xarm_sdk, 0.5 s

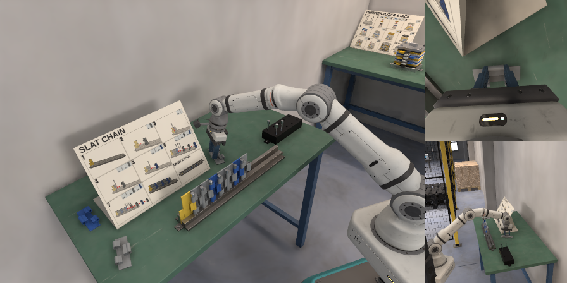R 527 -539 19, 20 1 -98, 3 -100 0, 34. Base. Camera 766 409 782, -20 -79 -58, -96 29 -6
arm.set_servo_cartesian([526.7, -539.2, 19.3, -180.0, -11.8, 1.8])
arm.set_gripper_position(262)
base.move(0.0, 0.0, 0.0)

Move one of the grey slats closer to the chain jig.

arm.set_servo_cartesian([522.6, -540.0, 49.3, -179.9, -12.2, -1.2])
arm.set_gripper_position(1)
